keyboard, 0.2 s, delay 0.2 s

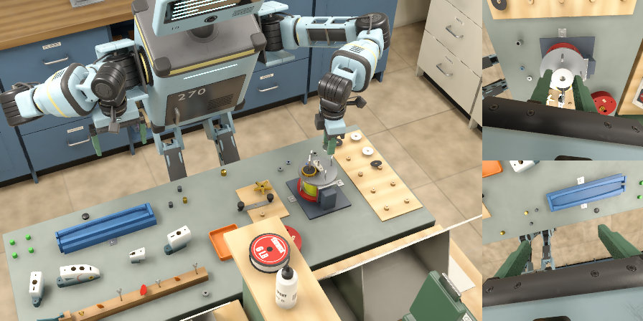R -338 1135 1191, -1 100 -1, -93 -1 -38, 110. L 227 1244 1290, 0 100 1, 14 1 -99, 34. Base. Camera 1424, -1 71 70, 100 2 0

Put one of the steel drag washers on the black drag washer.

L> a13 f9 s5 q2 x10
